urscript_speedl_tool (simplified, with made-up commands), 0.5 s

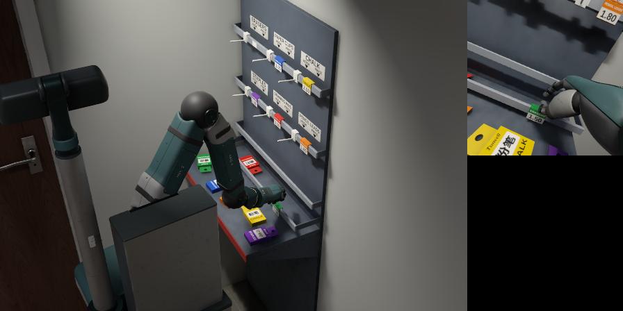R 93 1215 1475, 13 88 45, 91 -29 31, 0, tips 21 57 115, 21 92 125, 6 43 74. Base. Camera 1287, -2 57 82, 100 3 0

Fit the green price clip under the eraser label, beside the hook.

speedl(in_tool([0.000, 0.000, 0.000, 0.00, 0.00, 0.00]), a=5)
rq_move(255)
set_thumb([0.000, 0.000, 0.000])
set_index([0.000, 0.000, 0.000])
set_middle([0.000, 0.000, 0.000])
set_base([-0.002, 0.000, 0.000])
